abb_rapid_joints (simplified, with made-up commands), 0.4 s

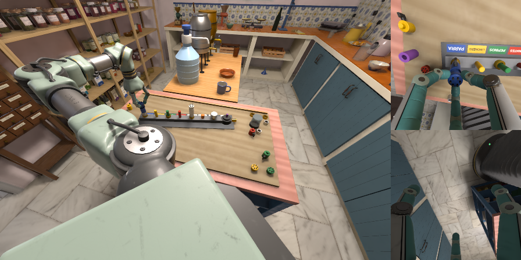R joints 110 69 -87 112 -126 136 84, 396 -381 268, 0 0 -100, 0 100 0, 142, tips 0 -82 147, 71 41 147, -71 41 147. L joints 80 122 -86 86 -117 104 -68, 83 730 140, 0 0 -100, 100 1 0, 24, tips 0 19 146, 18 -10 146, -18 -11 146. Torso joints 357. Base. Head 61 48. Camera 61 70 571, 32 59 -74, 87 -48 0
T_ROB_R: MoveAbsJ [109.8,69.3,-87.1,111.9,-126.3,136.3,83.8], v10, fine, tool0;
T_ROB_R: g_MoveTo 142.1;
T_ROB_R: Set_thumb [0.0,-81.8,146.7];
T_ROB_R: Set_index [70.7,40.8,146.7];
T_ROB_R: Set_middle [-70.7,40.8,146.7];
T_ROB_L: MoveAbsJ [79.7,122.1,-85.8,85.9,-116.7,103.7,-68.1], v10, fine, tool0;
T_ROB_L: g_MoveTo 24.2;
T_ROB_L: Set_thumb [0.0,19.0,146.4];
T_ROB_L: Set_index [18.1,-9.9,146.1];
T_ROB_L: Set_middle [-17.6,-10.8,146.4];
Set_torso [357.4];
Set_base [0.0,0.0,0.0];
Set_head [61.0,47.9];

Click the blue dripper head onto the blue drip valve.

T_ROB_L: MoveAbsJ [80.1,122.0,-86.4,86.0,-116.7,103.2,-67.8], v10, fine, tool0;
T_ROB_L: g_MoveTo 23.5;
T_ROB_L: Set_thumb [0.0,-14.1,123.3];
T_ROB_L: Set_index [-21.2,11.3,112.0];
T_ROB_L: Set_middle [21.3,12.5,110.2];
Set_base [-0.1,0.0,0.0];
